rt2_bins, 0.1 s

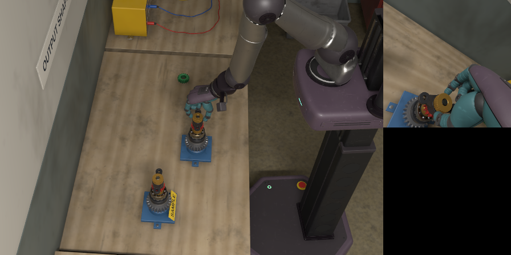R 451 -16 187, 0 0 -100, 96 -29 0, 22, tips 17 21 124, 14 70 126, 7 44 69, -10 42 62, -22 41 56. Base. Camera 576 1091 1536, -6 -62 -78, -100 7 2

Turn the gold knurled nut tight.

0 128 128 128 128 128 128 203 122 130 128 133 126 128 128 128 128 128 128 128 128 128 128 128 128 128
